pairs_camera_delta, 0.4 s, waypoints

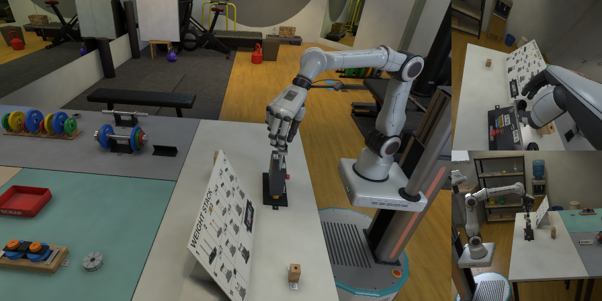R 214 -34 1000, -4 84 55, -69 37 -62, 43, tips 21 35 176, 34 98 178, 9 99 178, -14 57 94, -30 55 84. Base. Camera 807, 3 -83 -56

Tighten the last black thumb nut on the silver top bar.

position x=-1 y=+11 z=+8 grip=+1 thumb thumb_x=+0 thumb_y=+0 thumb_z=+0 index index_x=+0 index_y=+0 index_z=+0 middle middle_x=+0 middle_y=+0 middle_z=+0 ring ring_x=+0 ring_y=+0 ring_z=+0 little little_x=+0 little_y=+0 little_z=+0
